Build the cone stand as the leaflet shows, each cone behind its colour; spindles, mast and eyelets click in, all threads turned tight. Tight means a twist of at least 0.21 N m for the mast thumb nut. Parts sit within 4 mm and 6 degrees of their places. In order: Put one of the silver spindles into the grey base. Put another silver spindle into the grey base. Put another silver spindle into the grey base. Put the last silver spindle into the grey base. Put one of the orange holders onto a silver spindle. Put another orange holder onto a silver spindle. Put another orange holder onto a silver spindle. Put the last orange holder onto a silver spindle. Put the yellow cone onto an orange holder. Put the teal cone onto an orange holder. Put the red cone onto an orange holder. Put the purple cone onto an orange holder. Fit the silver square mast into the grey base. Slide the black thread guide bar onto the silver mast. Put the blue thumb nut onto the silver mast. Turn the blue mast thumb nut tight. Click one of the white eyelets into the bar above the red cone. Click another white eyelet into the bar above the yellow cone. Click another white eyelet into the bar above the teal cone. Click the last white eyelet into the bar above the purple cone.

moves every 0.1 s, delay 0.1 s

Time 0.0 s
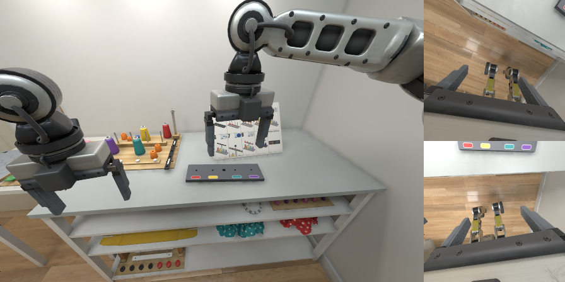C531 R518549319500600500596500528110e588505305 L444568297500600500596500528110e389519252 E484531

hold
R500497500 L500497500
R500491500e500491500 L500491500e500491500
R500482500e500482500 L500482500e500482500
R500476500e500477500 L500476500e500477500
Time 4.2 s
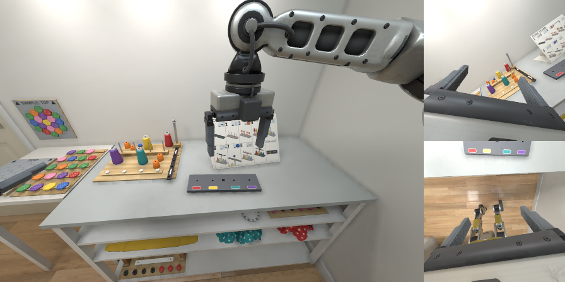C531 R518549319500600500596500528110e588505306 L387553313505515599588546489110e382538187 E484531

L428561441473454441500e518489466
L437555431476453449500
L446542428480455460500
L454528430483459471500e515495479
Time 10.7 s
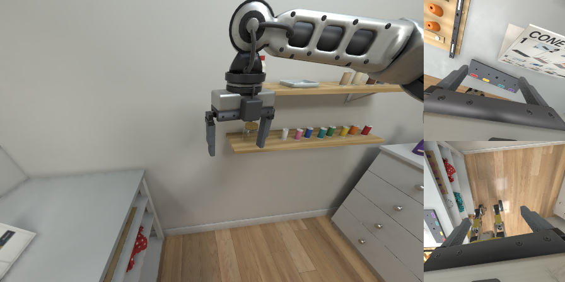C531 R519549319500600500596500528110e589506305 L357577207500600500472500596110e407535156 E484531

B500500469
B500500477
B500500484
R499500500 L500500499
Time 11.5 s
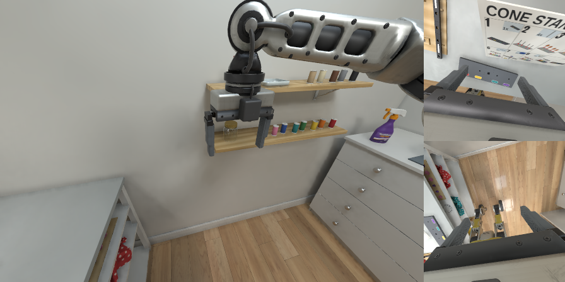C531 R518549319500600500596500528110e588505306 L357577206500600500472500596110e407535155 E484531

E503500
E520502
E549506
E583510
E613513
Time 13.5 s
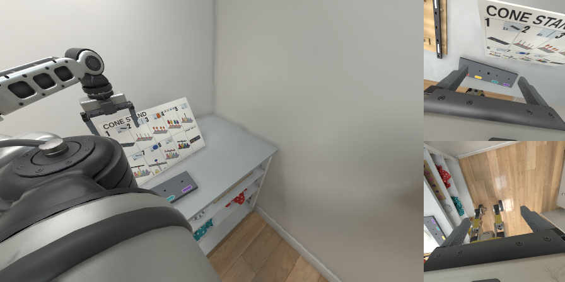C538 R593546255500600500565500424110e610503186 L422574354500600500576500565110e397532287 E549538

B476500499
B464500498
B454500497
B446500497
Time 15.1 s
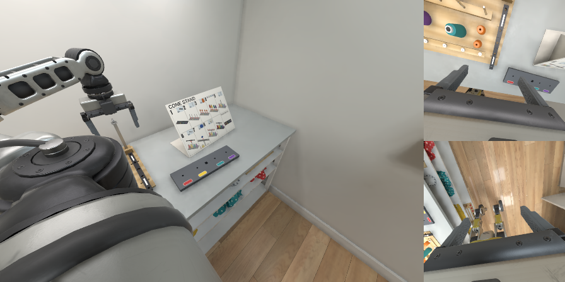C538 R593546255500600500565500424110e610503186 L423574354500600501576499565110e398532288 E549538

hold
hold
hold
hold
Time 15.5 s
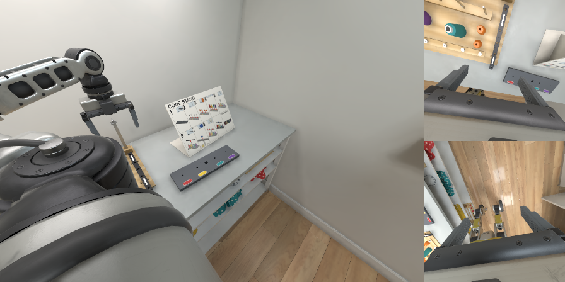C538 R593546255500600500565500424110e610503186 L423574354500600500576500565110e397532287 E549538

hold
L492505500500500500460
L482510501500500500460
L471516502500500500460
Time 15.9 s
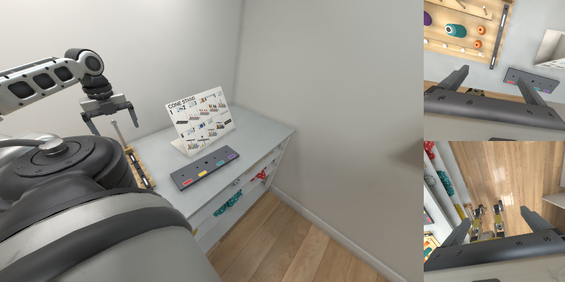C538 R593546255500600500565500424110e610503186 L420575354500600500576500565077e397532286 E549538

L462521502500500500460
L457524502500501500500
L455525502
L455526502
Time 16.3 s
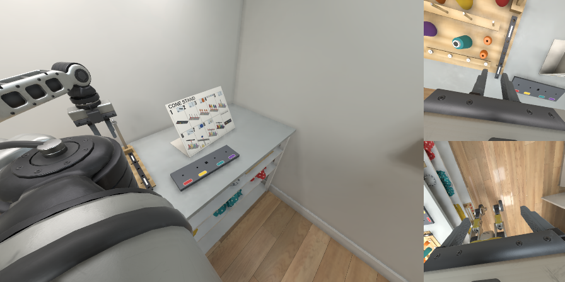C538 R593546255500600500565500424110e610503186 L406583355500600500576500565030e397533283 E549538

L455526502
Re500500500 L455525502e501511505
L456525502500501501500
L457525502
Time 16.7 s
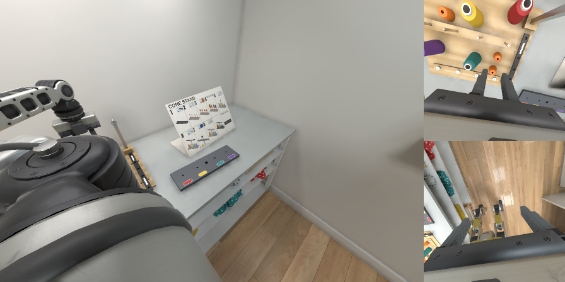C538 R593546255500600500565500424110e610503186 L384596355501600500576500564030e397538285 E549538

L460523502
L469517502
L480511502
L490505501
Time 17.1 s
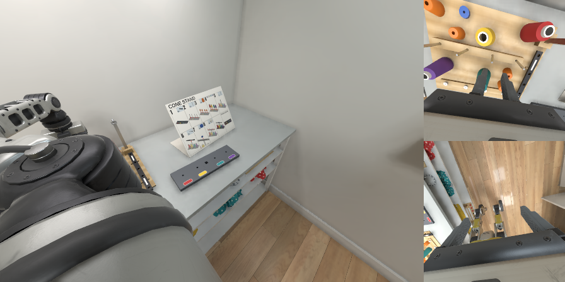C538 R593546255500600500565500424110e610503186 L369604356500600500577500564030e398541291 E549538

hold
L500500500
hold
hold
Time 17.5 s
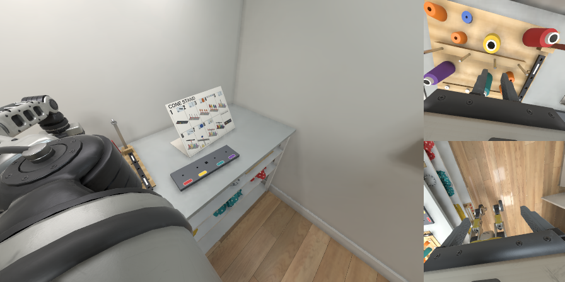C538 R593546255500600500565500424110e610503186 L368605356500600500577500564030e398542291 E549538

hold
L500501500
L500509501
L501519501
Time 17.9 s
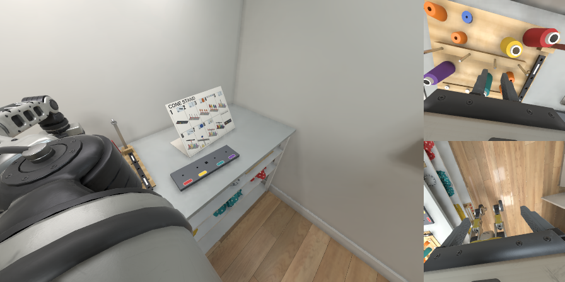C538 R593546255500600500565500424110e610503186 L368606356500600500577500564030e398542291 E549538

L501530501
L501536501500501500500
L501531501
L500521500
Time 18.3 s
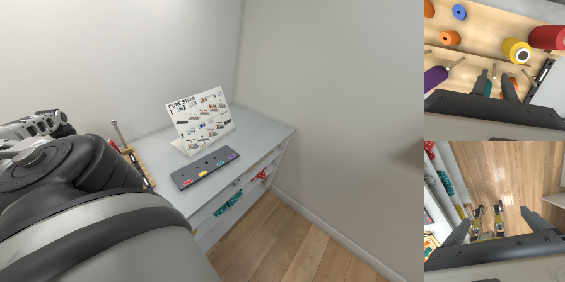C538 R593546255500600500565500424110e610503186 L368619356500600500577500563030e399547293 E549538

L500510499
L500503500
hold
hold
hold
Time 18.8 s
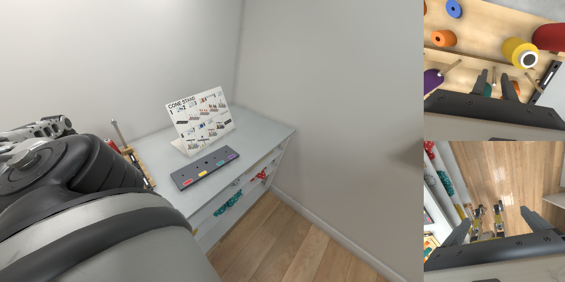C538 R593546255500600500565500424110e610503186 L368623356500600500577500563030e400550294 E549538

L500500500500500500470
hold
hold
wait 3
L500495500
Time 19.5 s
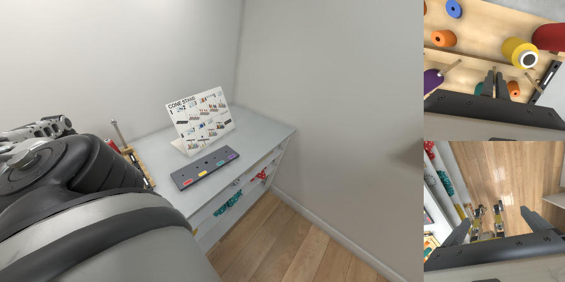C538 R593546255500600500565500424110e610503186 L368623356500600500577500563007e400550294 E549538

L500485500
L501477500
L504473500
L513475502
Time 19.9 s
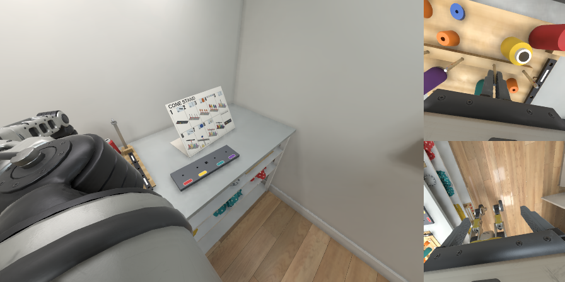C538 R593546255500600500565500424110e610503186 L368617356500600500577500563007e399547293 E549538

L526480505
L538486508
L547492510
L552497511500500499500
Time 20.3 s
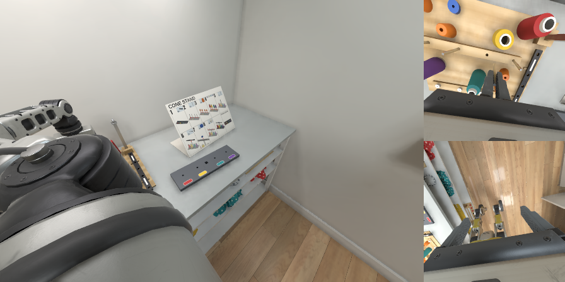C538 R593546255500600500565500424110e610503186 L378608358499600500577501563007e398542290 E549538

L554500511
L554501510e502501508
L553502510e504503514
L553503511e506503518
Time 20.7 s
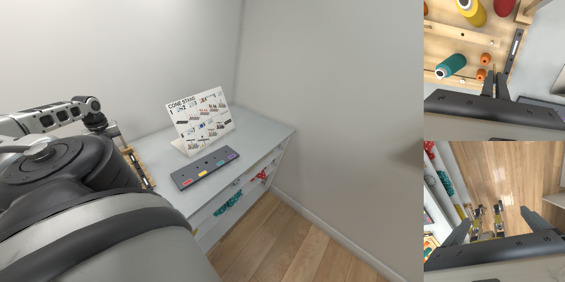C538 R593546255500600500565500424110e610502186 L404607364500600500577500563007e399541293 E549538

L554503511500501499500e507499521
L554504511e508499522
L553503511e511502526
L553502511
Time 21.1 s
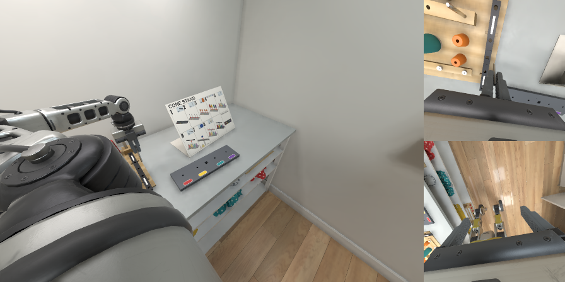C538 R593546255500600500565500424110e610503186 L424609368500600500578500563007e401542300 E549538

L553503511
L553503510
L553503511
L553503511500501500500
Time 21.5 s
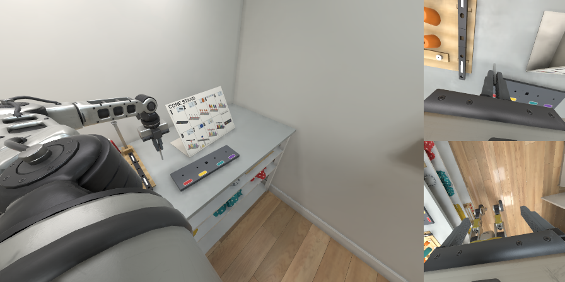C538 R593546255500600500565500424110e610503186 L450611373500600500578500563007e411540317 E549538

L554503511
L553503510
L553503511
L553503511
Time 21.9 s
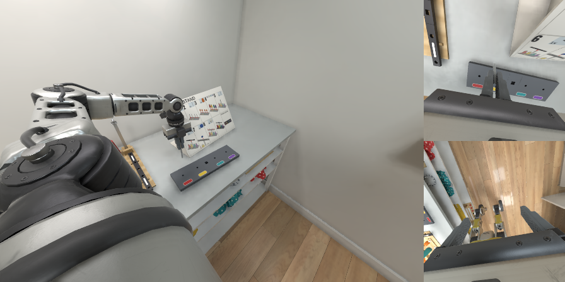C538 R593546255500600500565500424110e610503186 L470612377500600500578500562007e421538328 E549538

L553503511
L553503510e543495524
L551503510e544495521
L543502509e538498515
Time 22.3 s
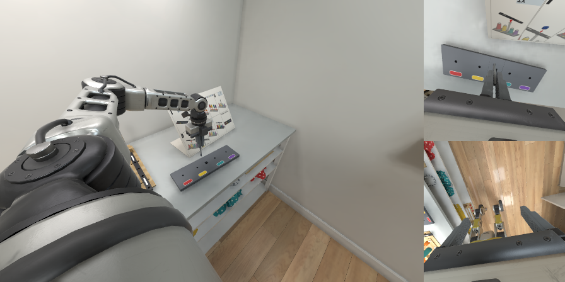C538 R593547255500600500565500424110e610503186 L496614383500600499579500562007e444536342 E549538

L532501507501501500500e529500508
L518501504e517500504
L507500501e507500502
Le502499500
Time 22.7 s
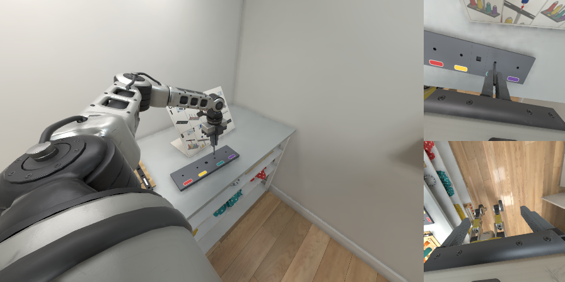C538 R593546255500600500565500424110e610503186 L507615385500600500579500561007e452536345 E549538

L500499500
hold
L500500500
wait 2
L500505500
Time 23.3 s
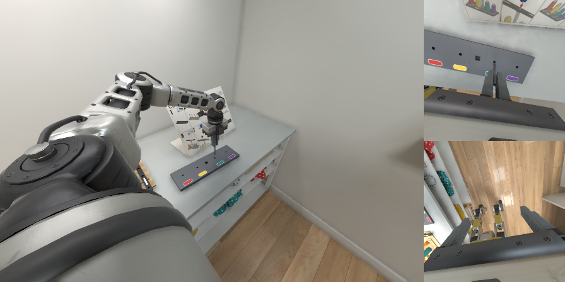C538 R593546255500600500565500424110e610503186 L508614385500600500579500561007e452535345 E549538

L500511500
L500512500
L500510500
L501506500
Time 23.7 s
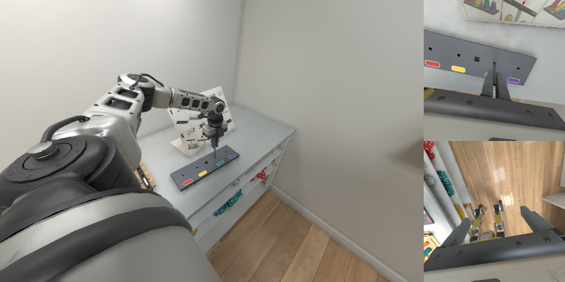C538 R593546255500600500565500424110e610503186 L508618385500600500579500561007e454537345 E549538

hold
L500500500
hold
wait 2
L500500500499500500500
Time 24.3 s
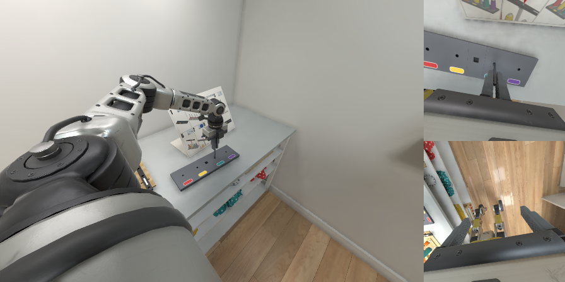C538 R593546255500600500565500424110e610503186 L508619385500600500579500561007e454537346 E549538

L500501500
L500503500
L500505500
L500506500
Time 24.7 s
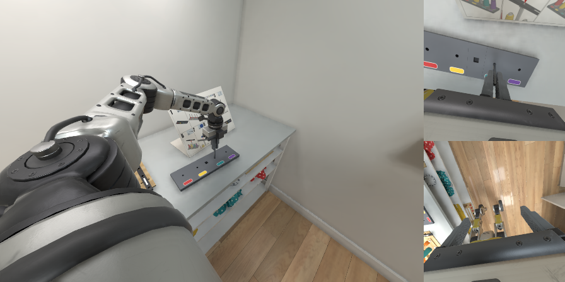C538 R593546255500600500565500424110e610503186 L508621385500600500579500561007e454538346 E549538

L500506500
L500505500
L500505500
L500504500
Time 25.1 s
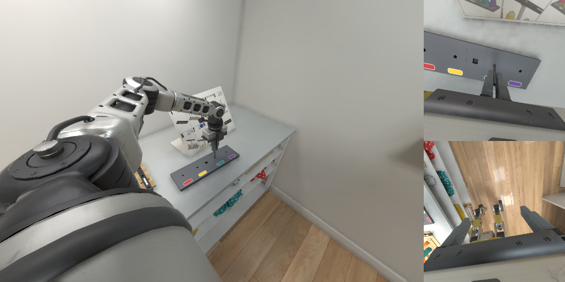C538 R593546255500600500565500424110e610503186 L508623385500600500579500561007e455539346 E549538

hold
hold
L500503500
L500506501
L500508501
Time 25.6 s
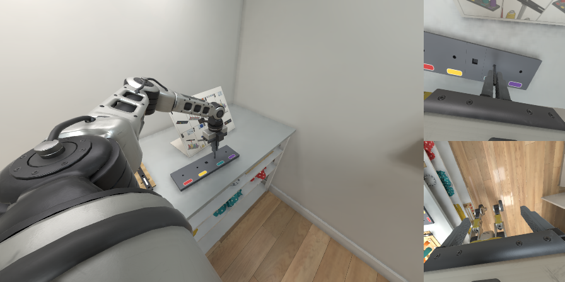C538 R593546255500600500565500424110e610503186 L508624385500600500579500561007e455539346 E549538

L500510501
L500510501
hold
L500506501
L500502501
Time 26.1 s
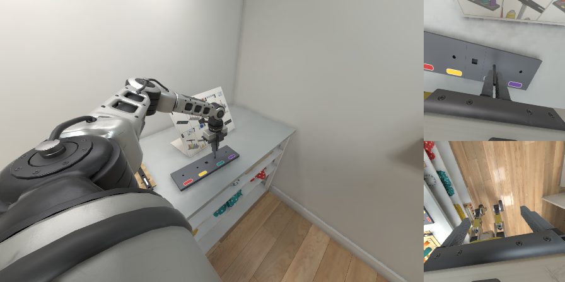C538 R593546255500600500565500424110e610503187 L508624386500600500579500561007e456539347 E549538

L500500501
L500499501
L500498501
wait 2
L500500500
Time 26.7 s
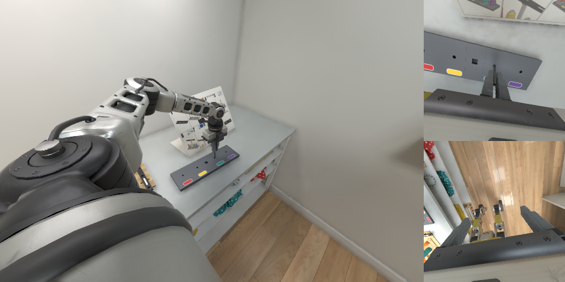C538 R593546255500600500565500424110e610503186 L508624385500600499579501561007e455539346 E549538

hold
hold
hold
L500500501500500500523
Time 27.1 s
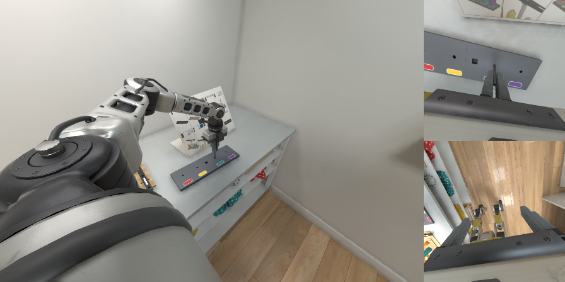C538 R593546255500600500565500424110e610503186 L508624385500600500579500561007e455539346 E549538

hold
L500500500
hold
hold
L499492500
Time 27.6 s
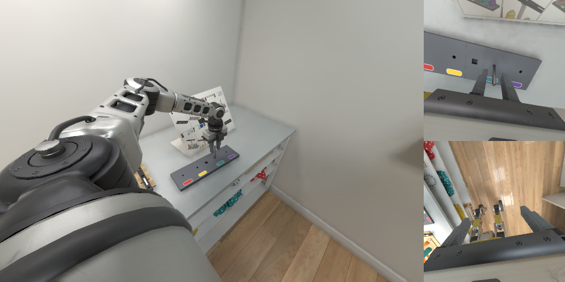C538 R593546255500600500565500424110e610503186 L508624385500600500579500561030e455539346 E549538

L499481501
L495472500
L489468499
L479470498
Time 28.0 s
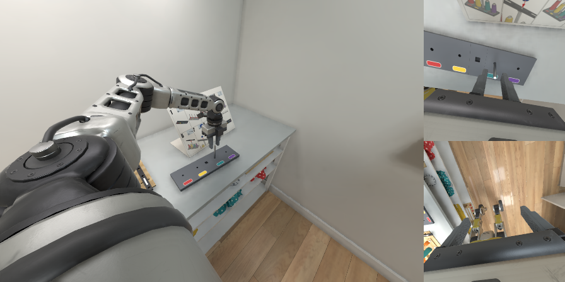C538 R593546255500600500565500424110e610503186 L505613385500600500579500561030e450536345 E549538

L471474496
L462480495
L456485495
L450491495500499500500
